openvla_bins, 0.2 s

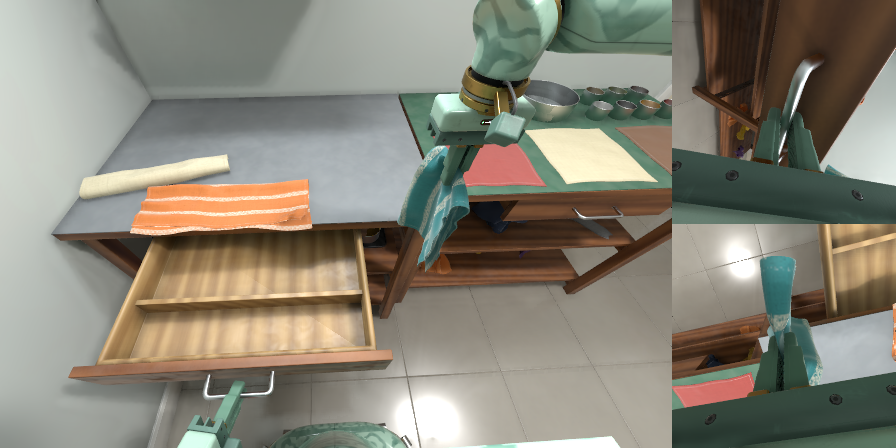R 183 -76 419, 0 62 78, -100 4 -3, 3. L -181 310 489, 13 -42 90, -3 -91 -42, 10. Base. Head -3 52. Camera 1273, 0 -62 -79

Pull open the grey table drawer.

128 128 128 128 128 128 0 128 128 128 128 128 128 17 128 128 128 128 128
